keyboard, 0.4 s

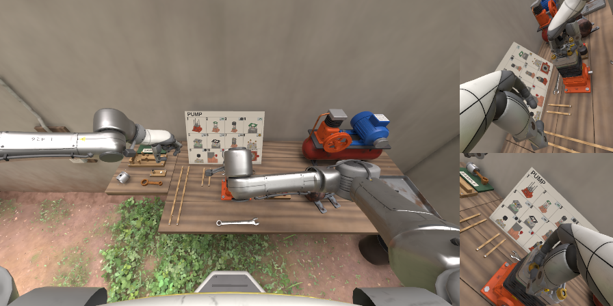R -1 562 394, 3 100 3, -14 -3 99, 2, tips 18 38 121, 19 64 124, 7 49 68, -11 46 60. L -233 503 415, 0 100 0, -79 0 -61, 13, tips 16 -30 122, 18 -72 123, 7 -47 80, -11 -43 71. Base. Head 0 49. Camera 781, 0 75 66, 100 0 0

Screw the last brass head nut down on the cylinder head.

R> r4 w1 q8 l1 z2 thumb 0 -9 2 index -2 10 5
